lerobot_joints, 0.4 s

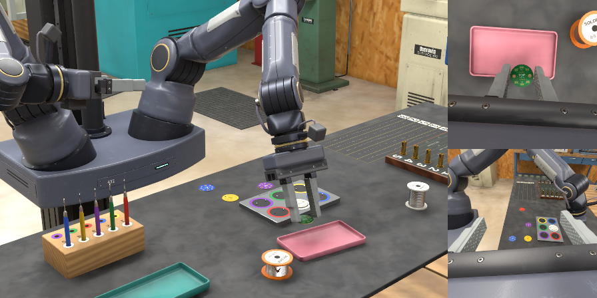R joints 31 12 11 107 51 90 47, 378 -161 293, -2 98 -19, 99 5 14, 110. L joints 2 55 27 79 115 -44 41, 640 65 52, 42 -10 -90, -22 -98 0, 34. Torso joints 538. Camera 1464 -813 657, -72 59 -37, 64 77 -1
{"right_j1.pos": 30.7, "right_j2.pos": 12.1, "right_j3.pos": 11.0, "right_j4.pos": 106.9, "right_j5.pos": 51.2, "right_j6.pos": 90.4, "right_j7.pos": 47.5, "right_grip.pos": 100, "left_j1.pos": 2.2, "left_j2.pos": 55.0, "left_j3.pos": 27.4, "left_j4.pos": 79.5, "left_j5.pos": 115.0, "left_j6.pos": -43.7, "left_j7.pos": 40.6, "left_grip.pos": 31, "t1.pos": 538.4}

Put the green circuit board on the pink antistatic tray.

{"right_j1.pos": 30.7, "right_j2.pos": 12.0, "right_j3.pos": 10.9, "right_j4.pos": 107.0, "right_j5.pos": 51.2, "right_j6.pos": 90.5, "right_j7.pos": 47.4, "right_grip.pos": 100, "left_j1.pos": 0.4, "left_j2.pos": 61.9, "left_j3.pos": 27.9, "left_j4.pos": 69.6, "left_j5.pos": 115.3, "left_j6.pos": -45.3, "left_j7.pos": 36.1, "left_grip.pos": 17, "t1.pos": 538.4}
